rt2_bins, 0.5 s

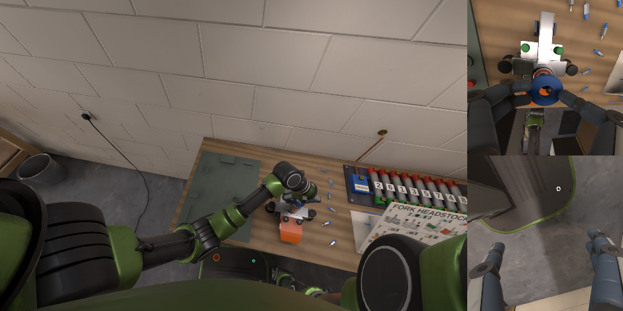R 32 -207 537, 8 -3 -100, 95 -29 9, 126, tips 0 -75 146, 12 74 147, -12 74 147. L 359 -250 992, -2 -14 -99, -12 -98 14, 36, tips 0 27 129, 12 -26 130, -12 -26 130. Base. Camera 101 3 1726, 53 5 -84, 8 -100 0

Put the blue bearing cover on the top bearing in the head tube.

0 128 128 128 128 128 128 0 128 128 128 128 128 128 128 128 128 128 128 125 127 128 128 211 128 128 128 128 128 128 128 128 128 128 128 128
